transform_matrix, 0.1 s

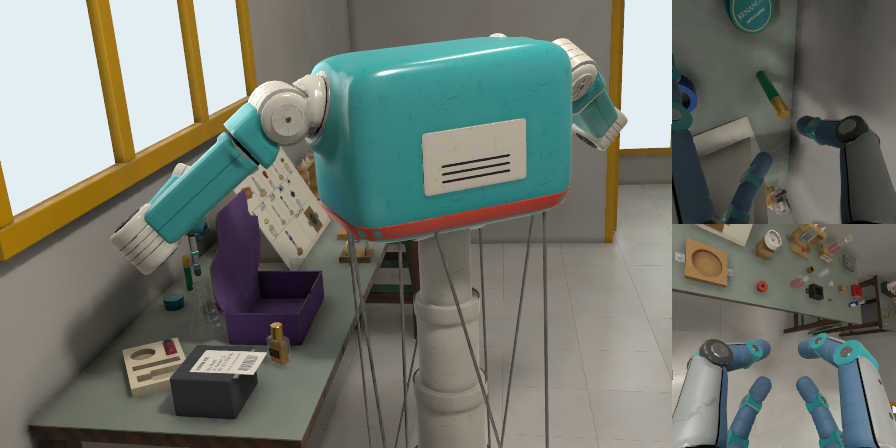R 526 -299 349, 74 15 -66, 32 -94 14, 36, tips 0 -24 123, 25 0 123, 0 25 123, -25 0 123. L 465 425 142, 62 6 -78, -10 99 0, 34, tips 0 24 123, 96 0 109, 0 -24 123, -94 0 110. Base. Camera -1189 592 685, 90 -29 -31, -33 -94 -8
right matrix: 0.596 0.318 0.737 0.526 0.312 -0.938 0.152 -0.299 0.740 0.140 -0.658 0.349; gripper: 0.036; thumb: 0.000 -0.024 0.123; index: 0.025 0.000 0.123; middle: 0.000 0.025 0.123; ring: -0.025 0.000 0.123
left matrix: -0.774 -0.100 0.625 0.465 -0.079 0.995 0.062 0.425 -0.628 -0.002 -0.778 0.142; gripper: 0.034; thumb: 0.000 0.024 0.123; index: 0.096 0.000 0.109; middle: 0.000 -0.024 0.123; ring: -0.094 0.000 0.110
base: 0.000 0.000 0.000

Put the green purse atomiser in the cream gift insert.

left matrix: -0.771 -0.109 0.627 0.492 -0.093 0.994 0.058 0.422 -0.630 -0.014 -0.777 0.125; ring: -0.096 0.000 0.108
